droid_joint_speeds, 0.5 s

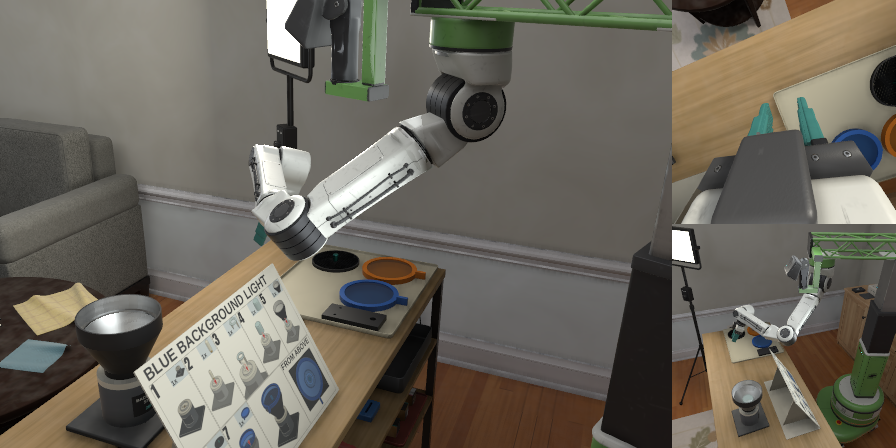R joints -59 53 84 101 -38 -81 -46, 863 20 999, 44 2 -90, 16 -99 5, 38. Torso joints 597. Base. Camera -285 984 1608, 64 -68 -36, -72 -69 1

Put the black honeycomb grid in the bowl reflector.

[0.64, -0.07, -0.08, -0.43, 0.07, 0.26, 0.05, 0.60, 0.001, 0.000, 0.000, 0.000]
